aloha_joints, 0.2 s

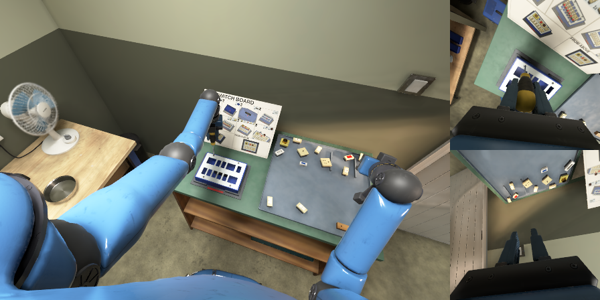R joints 18 5 133 0 -87 0, 542 -359 410, 75 -23 -62, 29 96 0, 26. L joints -1 49 40 0 -88 -165, 697 204 215, 1 1 -100, 25 -97 -1, 30. Torso joints 827. Base. Camera 102 16 945, 58 13 -80, 21 -98 0
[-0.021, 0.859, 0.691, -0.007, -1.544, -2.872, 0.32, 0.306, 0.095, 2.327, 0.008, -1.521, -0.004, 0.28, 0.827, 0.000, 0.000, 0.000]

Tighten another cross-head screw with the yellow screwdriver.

[-0.020, 0.863, 0.683, -0.004, -1.546, -2.871, 0.00, 0.305, 0.095, 2.327, 0.008, -1.521, -0.004, 0.28, 0.827, 0.000, 0.000, 0.000]
